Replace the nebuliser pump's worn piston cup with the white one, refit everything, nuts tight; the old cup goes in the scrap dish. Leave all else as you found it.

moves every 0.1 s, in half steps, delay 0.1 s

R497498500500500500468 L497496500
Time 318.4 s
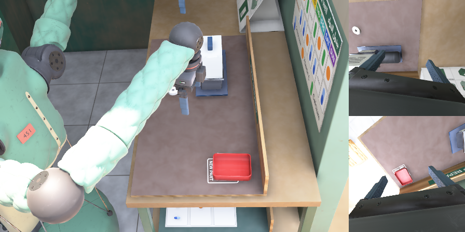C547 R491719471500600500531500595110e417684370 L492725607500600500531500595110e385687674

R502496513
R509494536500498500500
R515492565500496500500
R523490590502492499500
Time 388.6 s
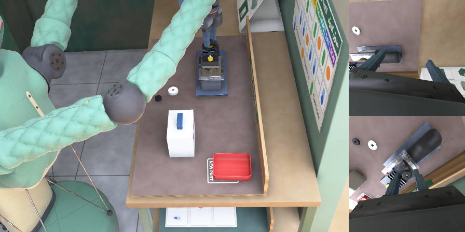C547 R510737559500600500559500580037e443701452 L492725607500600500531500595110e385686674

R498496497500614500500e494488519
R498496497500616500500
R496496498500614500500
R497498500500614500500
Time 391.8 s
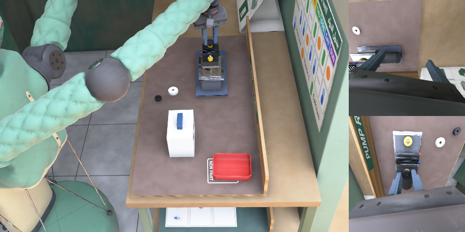C547 R510737559500600500405500469025e435682456 L492725607500600500531500595110e385686674

R496498498500384500500
R496498498500384500500
R496498498500382500500
R496498498500384500500
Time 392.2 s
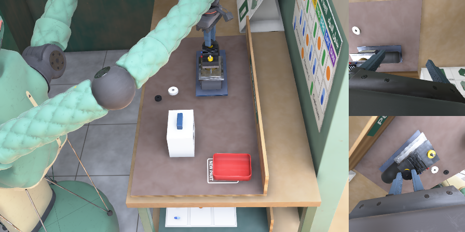C547 R510737559500600500459500409025e438687454 L492725607500600500531500595110e385686674

R496498498500384500500
R496498498500384500500
R496498498500384500500
R495498496500380500500
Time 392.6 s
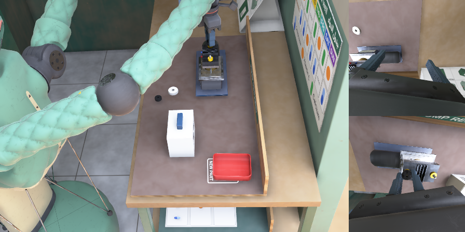C547 R510737559500600500539500408025e440692453 L492725607500600500531500595110e385686674

R495498496500384500500
R495498496500382500500
R495498496500382500500
R495498496500386500500
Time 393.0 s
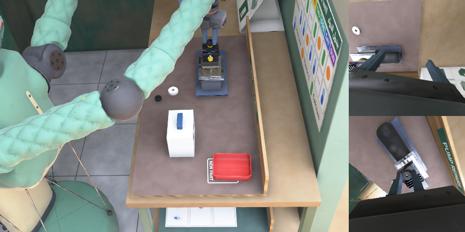C547 R510737559500600500594500467025e442697452 L492725607500600500531500595110e385686674

R498498497500382500500
R498498497500384500500
R498498497500386500500
R498498497500386500500
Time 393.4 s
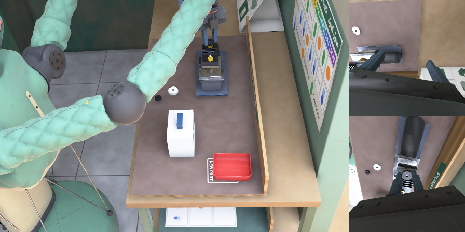C547 R510737559500600500588500547025e443701452 L491725607500600500531500595110e385686674

R498498497500384500500
R498498497500384500500
R498498497500382500500
R498498497500384500500
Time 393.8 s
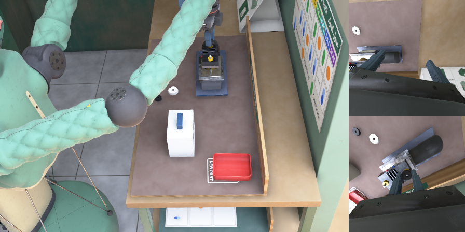C547 R510737559500600500525500597025e444704452 L492725607500600500531500595110e385686674

R498498497500384500500
R498498497500384500500
R499498498500384500500
R499498498500412500500
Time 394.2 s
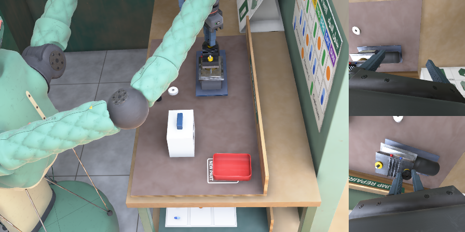C547 R510737559500600500445500584025e445706453 L492725607500600500531500595110e385686674

R497498500500458500500
hold
hold
R497498500500500500512
hold
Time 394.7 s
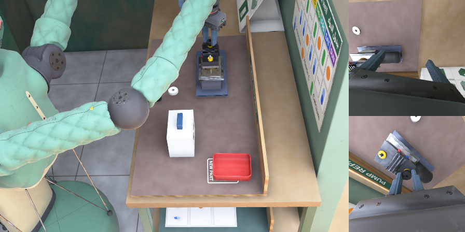C547 R510737559499600500423500564025e445707453 L492725607500600500531500595110e385686674

hold
R496496498
R496496498502512499500e497494512
R496496498502552499500e492474513
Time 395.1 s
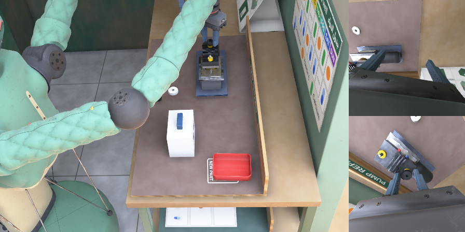C547 R510737559499600500423500564037e445707453 L492725607500600500531500595110e385686674

R496494498500592500500
R496494498500610500500
R497498500500614500500
R499498498500616500500
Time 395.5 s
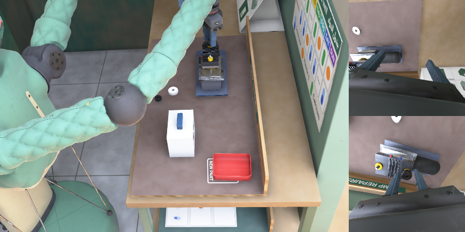C547 R510737559500600500467500595037e443702452 L491725607500600500531500595110e385686674

R498496497500616500500e494484522
R496496498500616500500
R496494498500614500500
R496496498500614500500
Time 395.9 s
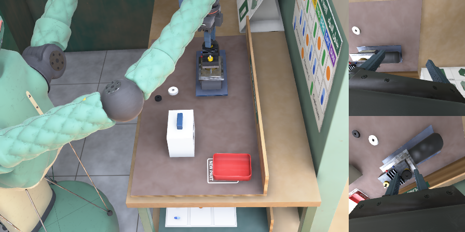C547 R510737559500600500548500588037e442697453 L492725607500600500531500595110e385686674

R498496497500616500500
R497496500500614500500
R497496500500614500500
R496498498499616498500
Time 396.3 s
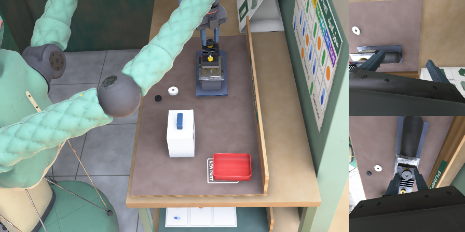C547 R510737559500600500597500524037e441694453 L492725607500600500531500595110e385686674

R496496498499614498500
R496496498500612500500
R496496498502608499500e498502518
R498496497500608500500
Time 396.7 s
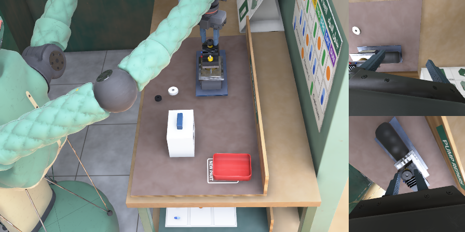C547 R510737559500600500584500446037e439689454 L491725607500600500531500595110e385686674

R499496498500610500500
R497496500500614500500
R496498498499618498500
R496496498499616498500
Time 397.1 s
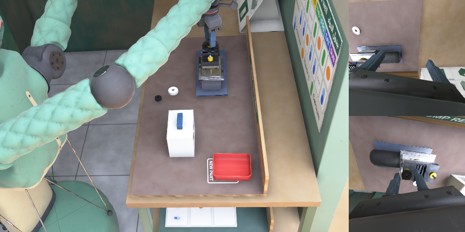C547 R510737559499600500519500402037e437686454 L492725607500600500531500595110e385686674

R496496498500614500500
R497496500500608500500
R497496500500608500500
R496498498500606500500e502512520
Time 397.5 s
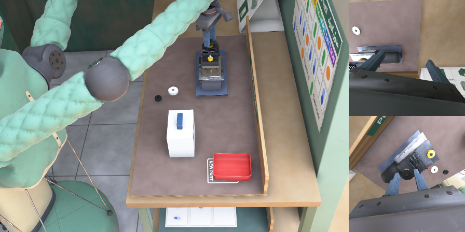C547 R510737559500600500442500419037e435681456 L492725607500600500531500595110e385686674

R496496498500604500500e509524513
R498498497500604500500
R499496498500606500500e501510522
R497496500499590498500
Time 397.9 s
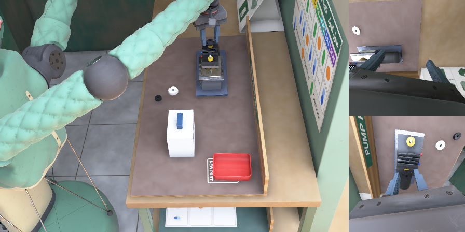C547 R510737559499600500402499480037e434680456 L492725607500600500531500595110e385686674

R496498501500552500500
R494496499500518500500
hold
R498496497500500500463
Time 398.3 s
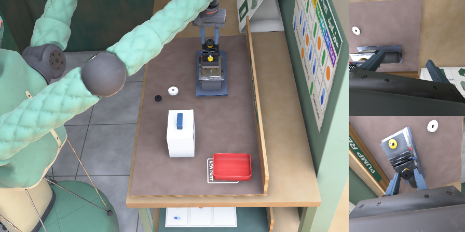C547 R510737559499600500403500522037e433678457 L491725607500600500531500595110e385686674

hold
hold
hold
R497498500502482499500
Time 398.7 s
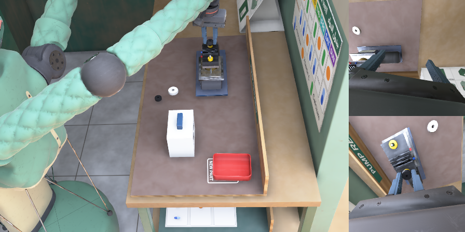C547 R510737559499600500403499523025e433678457 L492725607500600500531500595110e385686674

R497498500502440499500
R496498498500402500500
R496498498500388500500
R496498498500384500500
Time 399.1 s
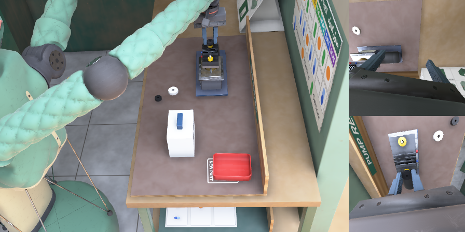C547 R510737559500600500401499485025e435681456 L492725607500600500531500595110e385686674

R496498498500384500500
R496498498500386500500
R496498498501386502500
R496498498501384502500
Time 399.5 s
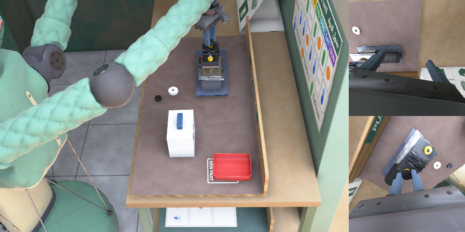C547 R510737559500600499444499417025e438687454 L492725607500600500531500595110e385686674

R496498498501384502500
R496498498500382500500
R496498498500384500500
R496498498501384502500
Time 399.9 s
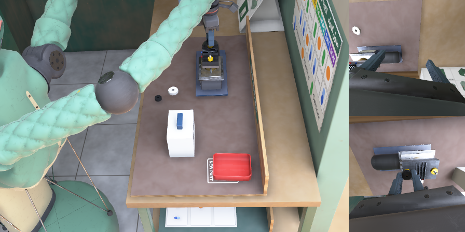C547 R510737559500600499523499403025e440692453 L492725607500600500531500595110e385686674

R496498498500382500500
R495498496500386500500
R495498496500384500500
R495498496500384500500
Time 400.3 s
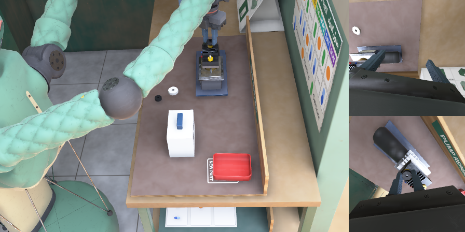C547 R510737559500600500587499451025e442696453 L492725607500600500531500595110e385686674

R496498498500386500500
R498498497500384500500
R498498497500384500500
R498498497500386500500
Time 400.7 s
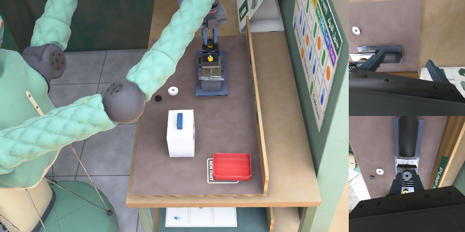C547 R510736559500600500594500533025e443700452 L491725607500600500531500595110e385686674

R498498497500384500500
R498498497500384500500
R498498497500386500500
R498498497500386500500
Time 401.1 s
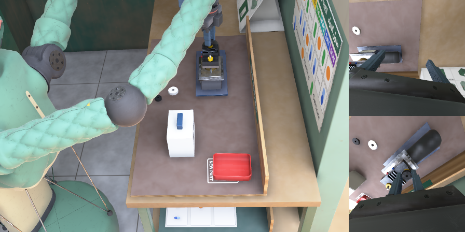C547 R510736559500600501540499592025e444704452 L492725607500600500531500595110e385686674

R498498497499384498500
R498498497499384498500
R498498497499386498500
R499498498500400500500
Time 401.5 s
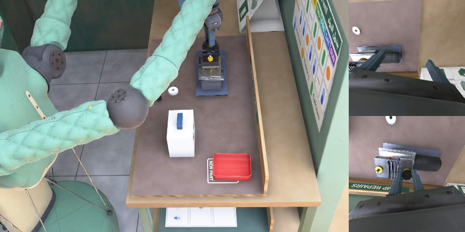C547 R510736559500600501461499592025e445706452 L492725607500600500531500595110e385686674

R497498500500442500500
hold
hold
R496498498500500500512
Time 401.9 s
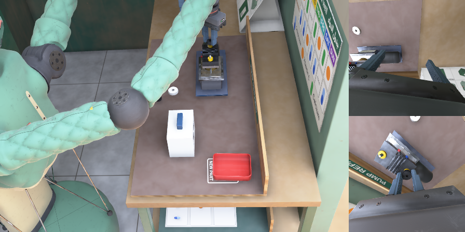C547 R510736559500600500424499565025e445707453 L492725607500600500531500595110e385686674

hold
hold
hold
R497496500499502498500
